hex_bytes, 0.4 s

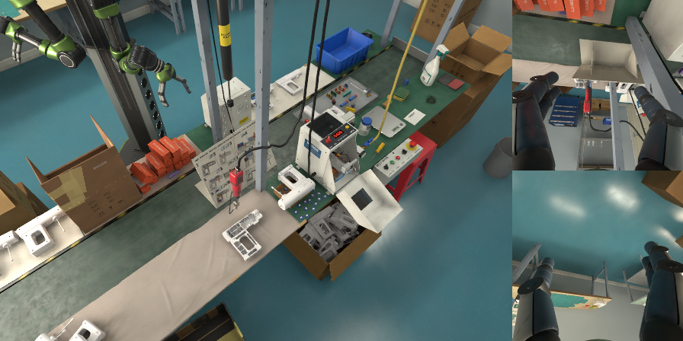R -1277 1138 1635, -28 95 11, -35 1 -94, 126, tips 0 -75 146, 12 74 147, -12 74 147. L -366 1067 1185, 32 88 -34, 74 -1 67, 110, tips 0 64 145, 12 -63 147, -12 -63 147. Base. Camera 2251, 0 81 58, 100 0 0

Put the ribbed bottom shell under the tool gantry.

7F67617FF7E880580800080080080080080080080080080083E8917C28127F07F620E80080080080080080080080080090B8D97DB
